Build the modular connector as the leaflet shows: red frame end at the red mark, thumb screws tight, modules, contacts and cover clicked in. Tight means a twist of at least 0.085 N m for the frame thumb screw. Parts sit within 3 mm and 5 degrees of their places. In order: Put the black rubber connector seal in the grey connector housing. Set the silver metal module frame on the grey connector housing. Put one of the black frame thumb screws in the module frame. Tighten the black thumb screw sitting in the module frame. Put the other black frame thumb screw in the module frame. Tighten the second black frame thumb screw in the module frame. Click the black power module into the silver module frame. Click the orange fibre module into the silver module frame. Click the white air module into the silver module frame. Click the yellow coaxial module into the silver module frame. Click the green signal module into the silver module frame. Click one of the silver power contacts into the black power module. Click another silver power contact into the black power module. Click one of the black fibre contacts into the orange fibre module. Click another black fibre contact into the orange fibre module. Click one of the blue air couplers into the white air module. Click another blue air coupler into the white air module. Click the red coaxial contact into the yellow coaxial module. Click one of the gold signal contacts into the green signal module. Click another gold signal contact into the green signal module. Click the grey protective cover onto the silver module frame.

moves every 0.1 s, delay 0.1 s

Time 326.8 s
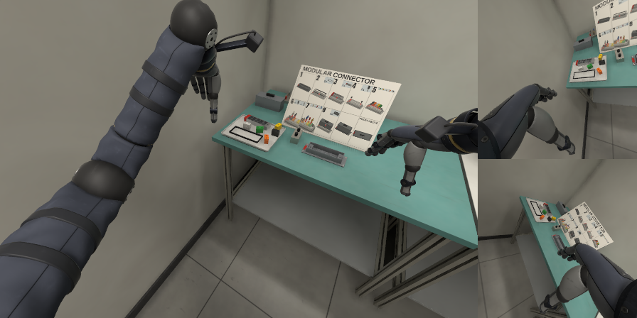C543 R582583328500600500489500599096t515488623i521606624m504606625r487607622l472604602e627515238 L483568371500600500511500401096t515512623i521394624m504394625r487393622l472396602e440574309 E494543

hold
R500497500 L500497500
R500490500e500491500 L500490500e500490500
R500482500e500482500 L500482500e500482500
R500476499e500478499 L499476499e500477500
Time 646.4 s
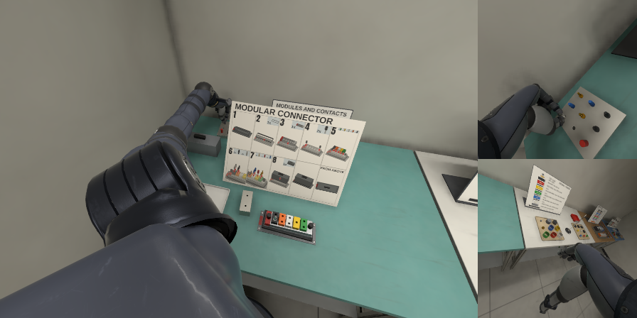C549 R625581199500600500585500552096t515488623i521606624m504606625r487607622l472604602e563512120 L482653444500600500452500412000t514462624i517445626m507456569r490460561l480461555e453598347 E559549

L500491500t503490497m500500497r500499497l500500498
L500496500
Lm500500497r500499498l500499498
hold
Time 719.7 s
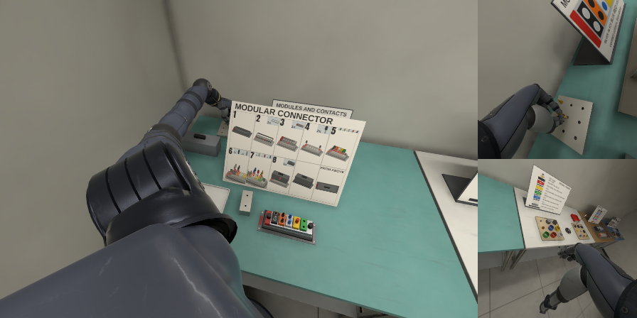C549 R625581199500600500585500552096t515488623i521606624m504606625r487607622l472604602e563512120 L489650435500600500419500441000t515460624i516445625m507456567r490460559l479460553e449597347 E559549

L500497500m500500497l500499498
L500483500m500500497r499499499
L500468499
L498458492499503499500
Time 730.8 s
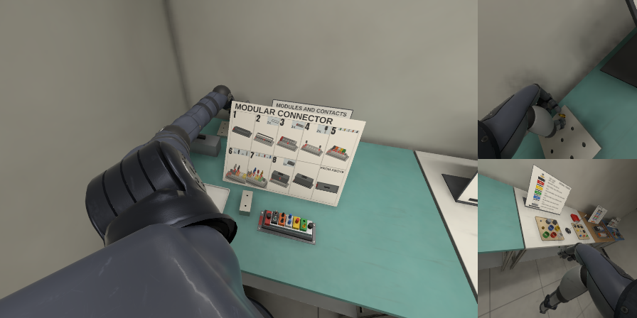C549 R625581199500600500585500552096t515488623i521606624m504606625r487607622l472604602e563512120 L498655442500600500457500410004t515467624i516439625m506457574r490460566l479461559e455599348 E559549

L500500500t500497500i500503500
hold
Lt500497500i500504500
Lt500497500i500504500
Lt500497500
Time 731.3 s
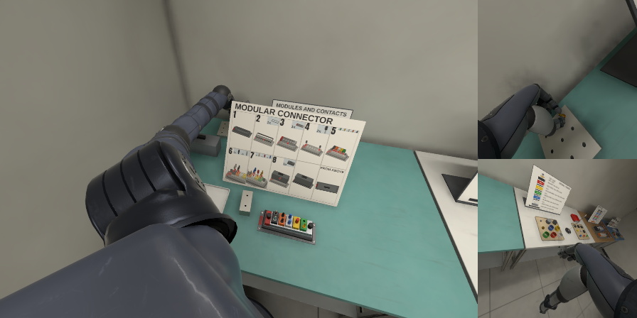C549 R625581199500600500585500552096t515488623i521606624m504606625r487607622l472604602e563512120 L498655442500600500457500410000t515464624i516443625m506457574r490460566l479461559e455599347 E559549

Lt500497500i501504500
Lt500501500i500501500
L500497500t500496498i501505498m500500499r500500499
L500493500t501491497i502509496m500500497r500500497l500500498
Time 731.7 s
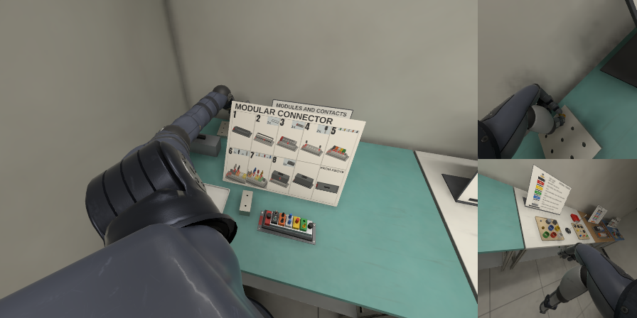C549 R625581199500600500585500552096t515488623i521606624m504606625r487607622l472604602e563512120 L498655441500600500457500410000t515463624i516445626m506457574r490460566l479461559e455599348 E559549

L499489500t501489496i502509496
L500488500t501490497m500500497r500500497l501500497
L500491499m500500497r500500497
L500496500m500500497r500500497l501499498
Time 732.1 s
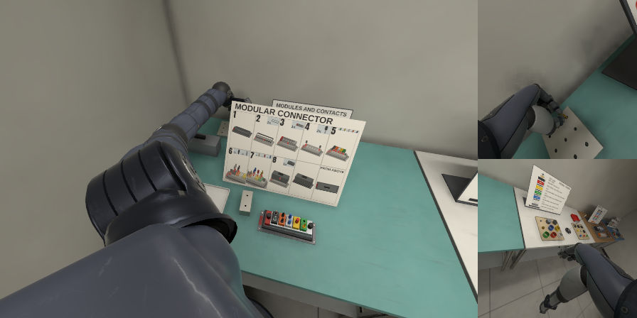C549 R625581199500600500585500552096t515488623i521606624m504606625r487607622l472604602e563512120 L498651442500600500457500410000t515461623i517446625m506456570r490460562l479461556e453598348 E559549

Lm500500497r500500497l500500498
hold
Lm500500497r500499497l500500498
hold
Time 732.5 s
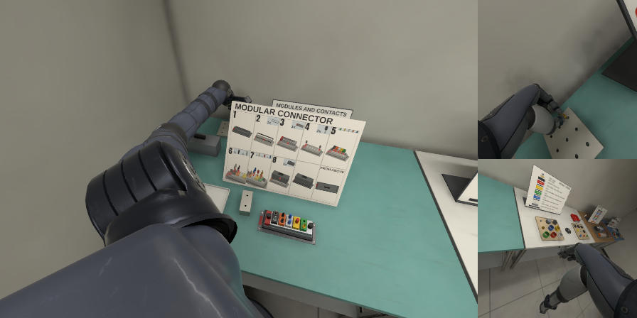C549 R625581199500600500585500552096t515488623i521606624m504606625r487607622l472604602e563512120 L498650442500600500457500410000t515461624i517446625m506456566r491460559l479461554e453597348 E559549

L499497499499501500500t502491497m500500497l500499498
L493485495494505499500m500499498r499499498
L487470490489510498500
L481459483486515496500
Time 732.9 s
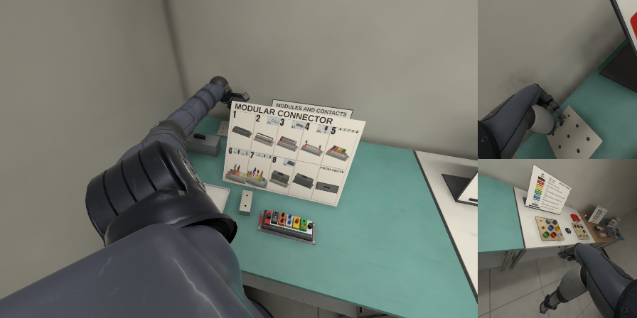C549 R625581199500600500585500552096t515488623i521606624m504606625r487607622l472604602e563512120 L495644439501600492450494414000t516461624i517446625m506456563r490458556l479460552e451594349 E559549

L478455476485519494500m500499499r500498499l500499499
L476459466489521492500
L478468457493522490500
L481480451499520490500e467517474
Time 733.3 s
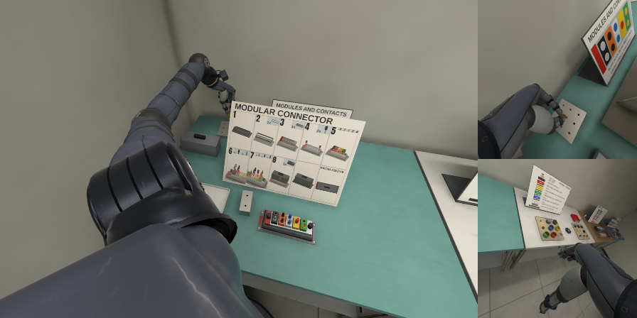C549 R625581199500600500585500552096t515488623i521606624m504606625r487607622l472604602e563512120 L486627425507597476426489433000t516461624i517446625m506455563r490457556l478459551e440588347 E559549

L483488449503518491500e472530466
L483496445507518491500
L484500441510518491500
L484502438512517492500
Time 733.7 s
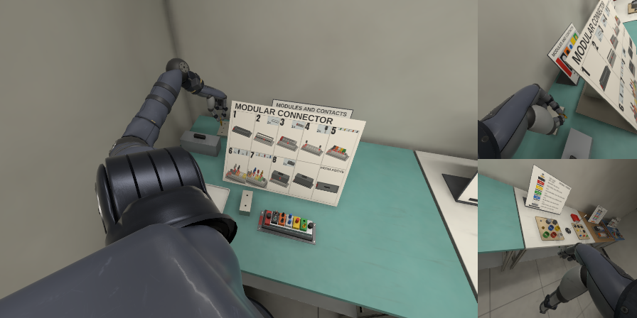C549 R625581199500600500585500552096t515488623i521606624m504606625r487607622l472604602e563512120 L480624402514598484411506455000t516461624i517446625m506454563r490457556l478459551e429603330 E559549

L486503438513518493500
L493504438512520494500
L502504438511521496500
L515504442510522498500
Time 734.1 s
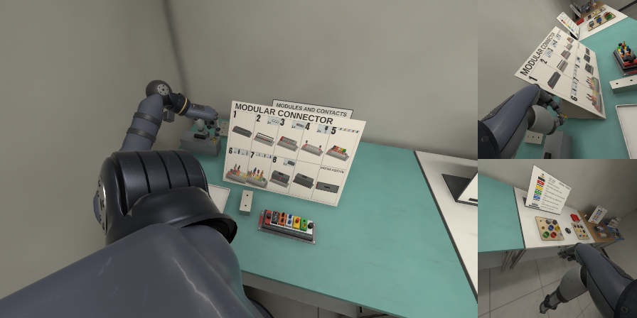C549 R625581199500600500585500552096t515488623i521606624m504606625r487607622l472604602e563512120 L478625377520598499403520484000t516461624i517446625m506454563r490457556l478459551e425615308 E559549

L527504447509522500500
L538503453506522501500
L545503459503522503500
L549503463502521504500
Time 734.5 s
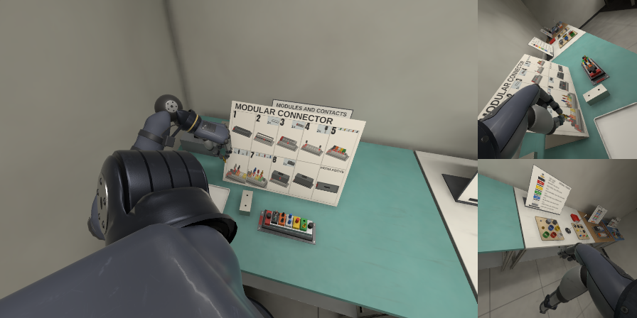C549 R625581199500600500585500552096t515488623i521606624m504606625r487607622l472604602e563512120 L492627357518598503403518517000t516461624i517446625m506454563r490457556l478459551e426618302 E559549

L551503465502520504500
L552502466502520504500
L552501466501521504500
L551502466501520503500t503491497
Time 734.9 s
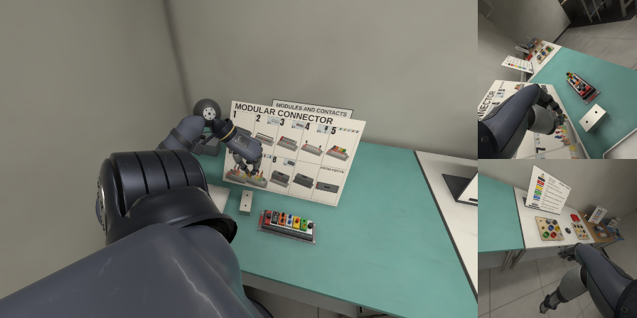C549 R625581199500600500585500552096t515488623i521606624m504606625r487607622l472604602e563512120 L514628342512599501412510546000t516461624i517446625m506454563r490457556l478459551e432616315 E559549

L551502466501520503500e535499536
L551502465500520503500e545501536
L552503465500520503500e553502532
L549511467499518503500e555507519
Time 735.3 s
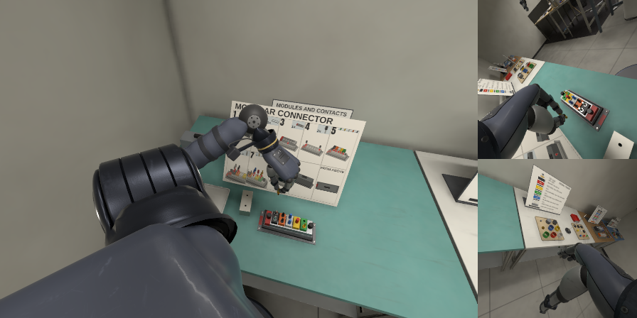C549 R625581199500600500585500552096t515488623i521606624m504606625r487607622l472604602e563512120 L536629327506600499429505570000t517461624i517446625m506454563r490457556l478459551e450616330 E559549

L545520469498515504500e552511506
L533526475498510503500
L520526484499505502500
L510519492499502500500
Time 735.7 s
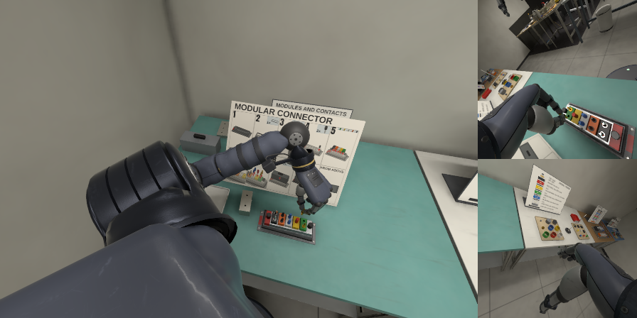C549 R625581199500600500585500552096t515488623i521606624m504606625r487607622l472604602e562512120 L549639317500600497440503580000t517461624i517446625m506454563r490457556l478459551e465620331 E559549

L504510496
L501504499
L500501500500500500500
L500500500
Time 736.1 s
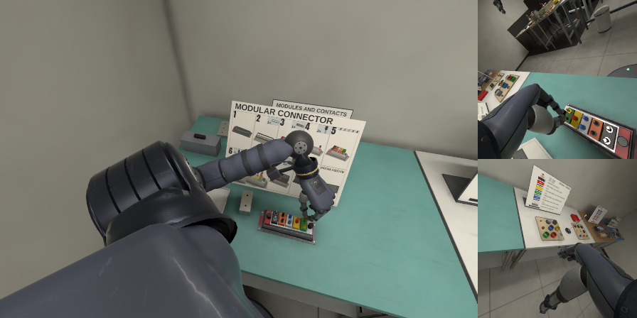C549 R625581199500600500585500552096t515488623i521606624m504606625r487607622l472604602e563512120 L551642316500600496441504581000t517461624i517446625m506454563r490457556l478459551e466621329 E559549

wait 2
L501500500
L501500501
L501501501
L501503501
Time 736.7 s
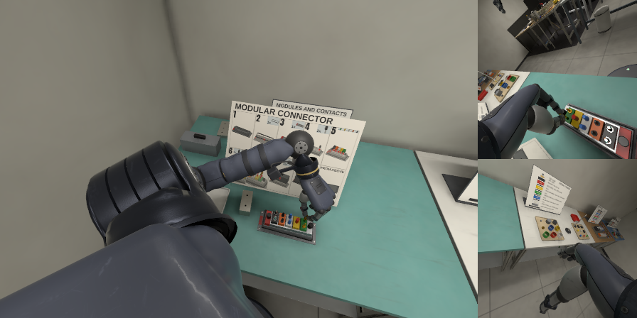C549 R625581199500600500585500552096t515488623i521606624m504606625r487607622l472604602e563512120 L551642317501600496441504581000t517461624i517446625m506454563r490457556l478459551e467621330 E559549

L500504500
L500505500
L500504500
hold
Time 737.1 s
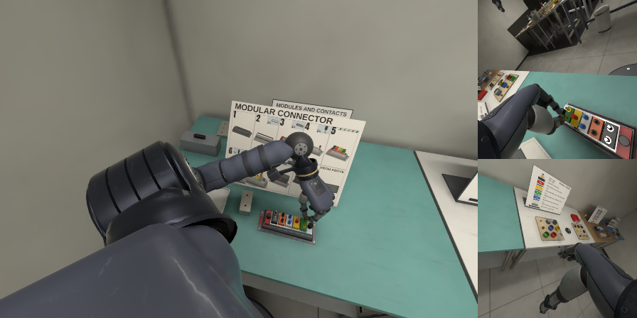C549 R625581199500600500585500552096t515488623i521606624m504606625r487607622l472604602e563512120 L551644317501600496441504581000t517461624i517446625m506454563r490457556l478459551e466621329 E559549

hold
L499504500
L499508500
L500509500
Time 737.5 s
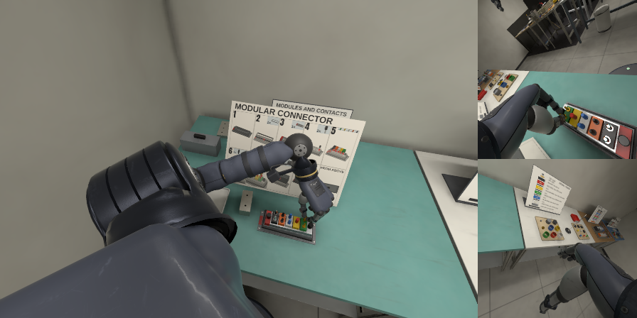C549 R625581199500600500585500552096t515488623i521606624m504606625r487607622l472604602e563512120 L551646317500600496441504581000t517461624i517446625m506454563r490457556l478459551e466622329 E559549

L500508500
hold
hold
L500500500
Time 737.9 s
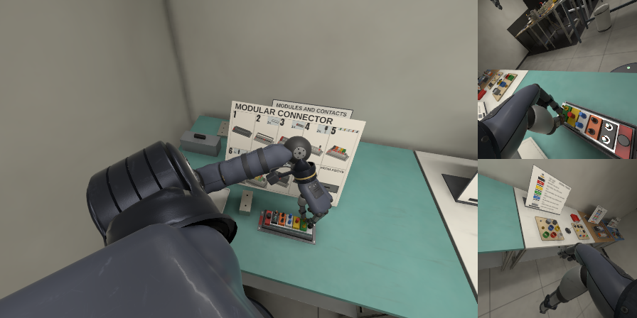C549 R625581199500600500585500552096t515488623i521606624m504606625r487607622l472604602e563512120 L551647317501600496441504581000t517461624i517446624m506454563r490457556l478459551e466622328 E559549

L500498500
L500498500t500490497i500508498
L500498500
L500498500
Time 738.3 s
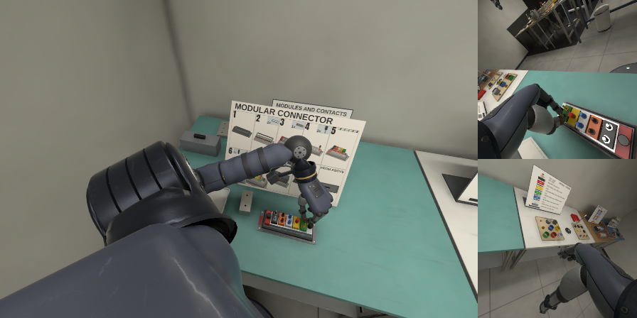C549 R625581199500600500585500552096t515488623i521606624m504606625r487607622l472604602e563512120 L551646317500600496441504581000t516461624i516446625m506455562r490457556l478459551e466622328 E559549

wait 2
Lt501495498i501504498
L500496500t499500500i500499500
L497484502500498500500t500501500i500498500
L492474506500495499500t500503500i500498500
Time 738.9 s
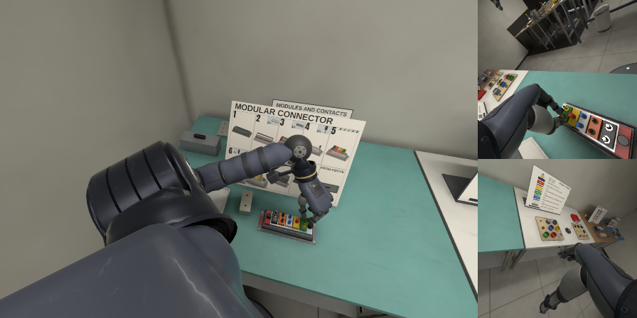C549 R625581199500600500585500552096t515488623i521606624m504606625r487607622l472604602e563512120 L551643317501600496440504580000t516462624i516444625m506455563r490457556l478459551e465621329 E559549

L476483517500485498500t500504500i499495500m500500502r500501501l500501501e468496497
L461498527500475498500t500504500m500502506r500501502l501502503e443497483
L452505532499470497500t499503500m500501504r500502506l501501505e433495472
L451504533499469497500m500501506r500501504l500501503e438494464
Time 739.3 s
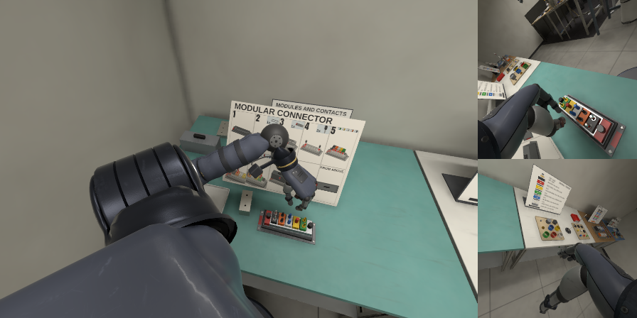C549 R625581199500600500585500552096t515488623i521606624m504606625r487607622l472604602e563512120 L537640327506600496418507557003t516466624i516440625m506456567r490458559l479460554e445619323 E559549

L452501532499469499500m500499504r500501506l500500502e448495460
L452498532499469500500m500499504r500501505l500500502e459495458
L451496531499469501500m500500502r500501503e467496458
L451494531498469501500m500500502r500500502l500500502e475497461
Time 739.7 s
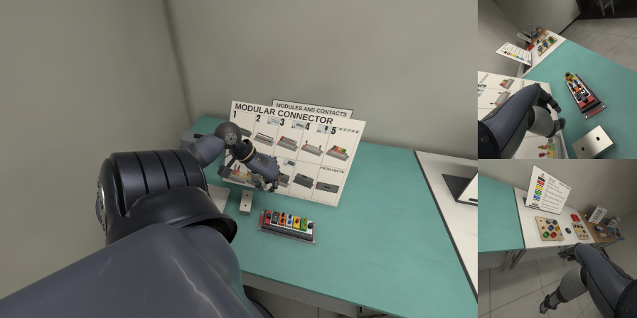C549 R625581199500600500585500552096t515488623i521606624m504606625r487607622l472604602e563512120 L516639341509600498402509515005t515467624i515439625m506455572r490460565l478461557e427617306 E559549

L451493530498469502500e482497465
L451492530498469502500m500500501l500500502e487498469
L451492531498469502500m500501501
L452493531498469501500l501500501
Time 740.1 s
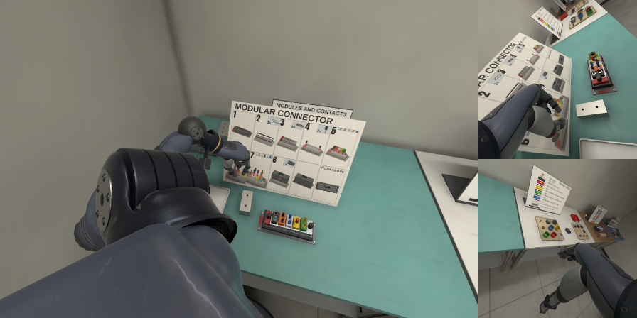C549 R625581199500600500585500552096t515488623i521606624m504606625r487607622l472604602e563512120 L495635354508600499405508469004t515467624i515439625m507456573r490459566l478461559e421616292 E559549

L454494534498469501500
L457496538498470502500
L462499543497471503500
L468502548497471503500
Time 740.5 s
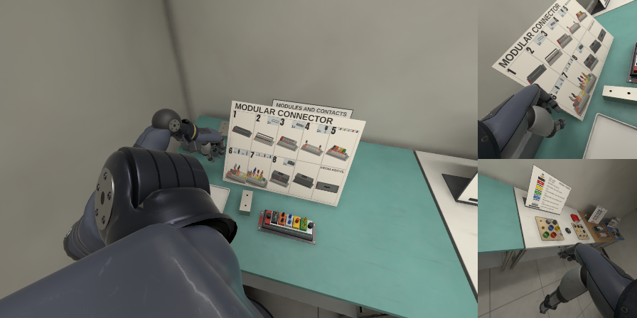C549 R625581199500600500585500552096t515488623i521606624m504606625r487607622l472604602e563512120 L476633370507600499427504431004t515467624i515439625m507456574r490459566l479461559e420615291 E559549

L474505552497472503500
L479507554497474503500
L480509554498477503500
L480511550499479504500
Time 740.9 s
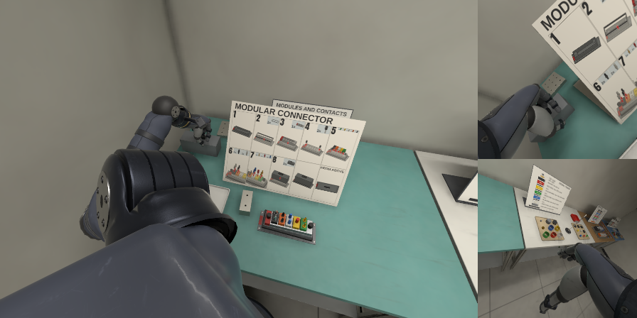C549 R625581199500600500585500552096t515488623i521606624m504606625r487607622l472604602e563512120 L466635392504600496458498409004t515467624i515439625m507456574r490459566l479461559e423615304 E559549

L481511539502483504500
L485509527503489503500
L491507515503494502500
L496504507
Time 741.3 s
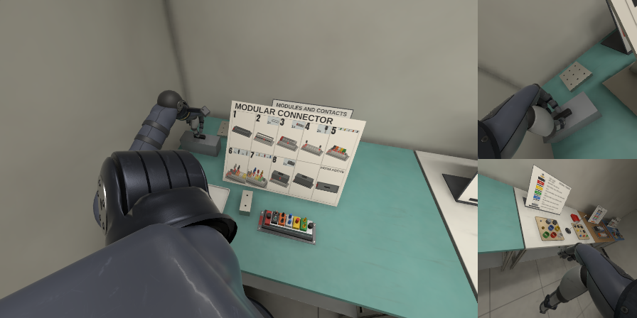C549 R625580199500600500585500552096t515488623i521606624m504606625r487607622l472604602e563512120 L459638405501600499475500403004t515467624i515439625m507456574r490459566l479461559e426614310 E559549

L499502502501499501500
hold
hold
hold
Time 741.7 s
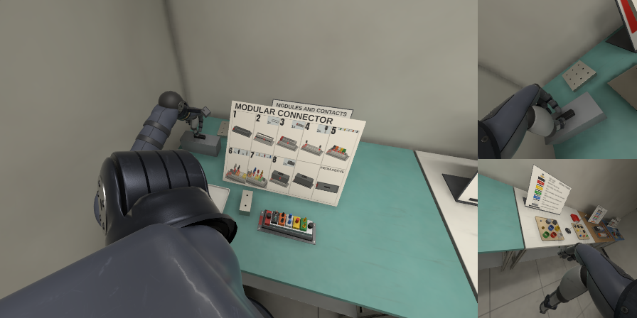C549 R625581199500600500585500552096t515488623i521606624m504606625r487607622l472604602e563512120 L459639405500600500476500403004t515467624i515439625m507456574r490459566l479461559e426614310 E559549

Lt500502501i500498501m500500501
Lt500511503i500487503m499499512
Lt500526503i503472502m498487534
Lt500536499i506464498m498458546
Lt500533496i507470496m500447536
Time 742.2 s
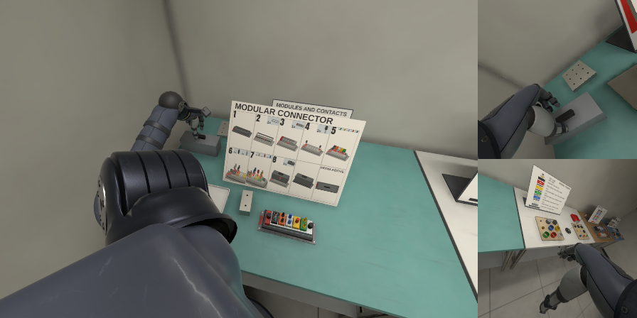C549 R625581199500600500585500552096t515488623i521606624m504606625r487607622l472604602e563512120 L459639405500600500476500403051t515492627i518411628m504442611r490459566l479461559e426615310 E559549

Li505483496m502454514
Li503494498m502475501
hold
hold
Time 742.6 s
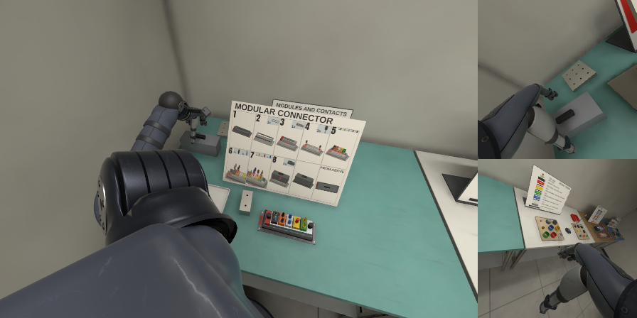C549 R625581199500600500585500552096t515488623i521606624m504606625r487607622l472604602e563512120 L459639405500600500476500403096t515512623i523398626m506395625r490459566l479461559e426615310 E559549

Lm500499500
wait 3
L500501500t500487501i500506499m500509500
L500503500t500484501i500509499m500513500
L500509501i500510499m500512500
